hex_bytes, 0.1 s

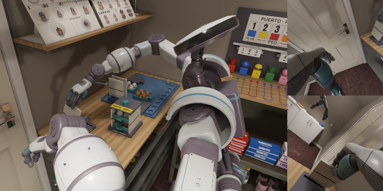R -379 719 1065, -38 90 -21, -48 -39 -79, 5, tips 22 45 153, 30 69 155, 6 70 154. L -304 626 534, -1 100 0, 96 1 -29, 119, tips 22 14 152, 30 -130 154, 6 -130 154. Base. Camera 931, 3 51 86, 100 -5 0

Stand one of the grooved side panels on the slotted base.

8037F1810800800800FFF800800800800800800800800800800800800800800800000800800800800800800800800800800800800
